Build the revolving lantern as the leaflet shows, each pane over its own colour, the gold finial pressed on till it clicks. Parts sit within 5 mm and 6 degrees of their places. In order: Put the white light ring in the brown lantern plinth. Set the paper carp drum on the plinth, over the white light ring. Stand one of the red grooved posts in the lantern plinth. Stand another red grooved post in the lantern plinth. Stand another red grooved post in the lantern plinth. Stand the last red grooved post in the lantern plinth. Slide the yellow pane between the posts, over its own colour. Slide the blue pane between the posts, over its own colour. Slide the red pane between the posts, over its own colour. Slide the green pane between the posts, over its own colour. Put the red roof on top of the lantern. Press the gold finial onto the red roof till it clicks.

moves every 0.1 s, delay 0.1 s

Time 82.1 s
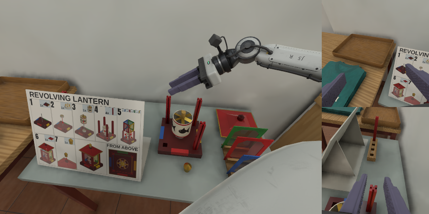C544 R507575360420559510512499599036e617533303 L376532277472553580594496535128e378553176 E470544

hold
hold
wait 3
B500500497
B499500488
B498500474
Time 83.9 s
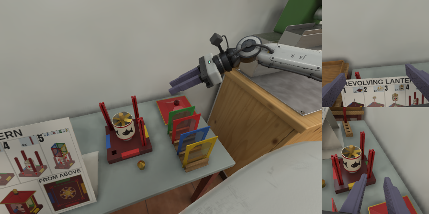C544 R508575360420559510512500599036e617533303 L376532277472553580594496535128e378552176 E470544

B496500454
L499500500 B497500466
R499501500 L499500499 B498500479
R498500500
hold
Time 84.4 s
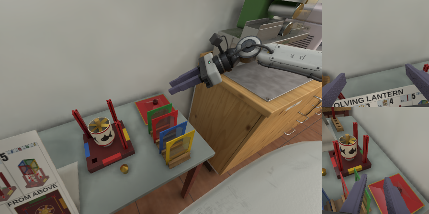C543 R507575360420559510512500599036e617533303 L376532277472553580594496535128e378553176 E470544

L500500500
hold
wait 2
E503500
E521502
E551505
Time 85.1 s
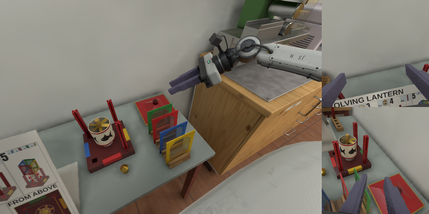C544 R508575360420559510513500599036e617533302 L376532278473553580594496534128e378553177 E470544

E581508
E598509
E595509
E572506
hold
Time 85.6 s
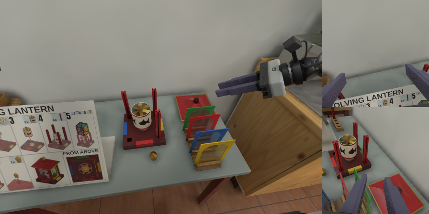C546 R561574346431559543553500585036e636532247 L407531325508553585600496492128e366552233 E495546

hold
hold
hold
hold
hold
hold
